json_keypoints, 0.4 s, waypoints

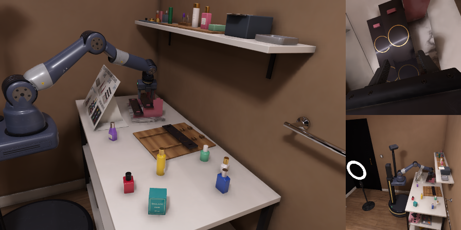R 713 111 117, 13 38 -92, 95 -32 0, 66. Base. Camera 8 -1103 605, 56 73 -40, 81 -58 7
{"arm": {"points": [697.9, 65.0, 227.1, 672.2, 124.6, 117.3, 754.0, 97.1, 117.2]}, "base": [0.0, 0.0, 0.000]}

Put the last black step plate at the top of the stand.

{"arm": {"points": [692.3, 50.3, 261.5, 668.3, 110.7, 151.7, 749.3, 80.7, 151.5]}, "base": [0.0, 0.1, 0.000]}
